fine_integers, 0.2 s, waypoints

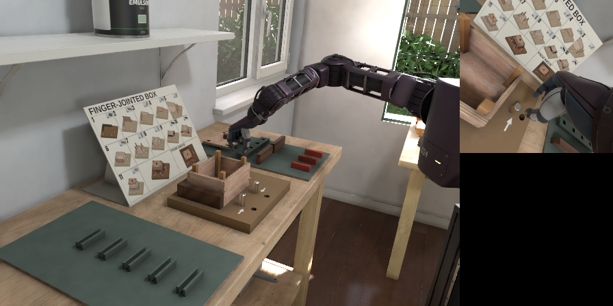R 561 -300 122, -2 -1 -100, 88 -48 -2, 15, tips 13 20 104, 13 59 106, 5 36 62, -9 34 55, -18 33 50. Base. Camera 614 817 549, -2 -93 -37, -100 0 5
56091,-29978,12174,-26984,-15976,376,1474,1255,2014,10421,1278,5886,10552,530,3608,6212,-853,3369,5543,-1781,3345,4967,0,0,0

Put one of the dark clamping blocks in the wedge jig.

56076,-29952,12165,-26984,-15980,382,1708,1252,1712,10471,1278,6286,10603,528,3664,6574,-854,3368,5509,-1795,3245,4959,-7,-12,2
